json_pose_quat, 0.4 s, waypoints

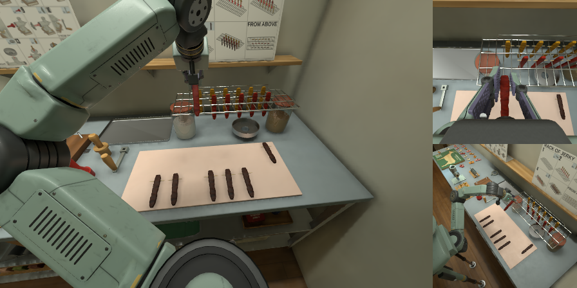R 738 8 301, 64 1 -77, 1 -100 0, 19. Base. Head -6 43. Camera 239 -9 476, 73 -8 -68, -11 -99 0
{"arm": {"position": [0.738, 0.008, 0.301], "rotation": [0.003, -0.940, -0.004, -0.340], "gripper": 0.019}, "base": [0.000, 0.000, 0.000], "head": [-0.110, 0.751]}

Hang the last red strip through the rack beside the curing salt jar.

{"arm": {"position": [0.841, -0.003, 0.317], "rotation": [0.012, -0.845, 0.000, -0.534], "gripper": 0.012}}
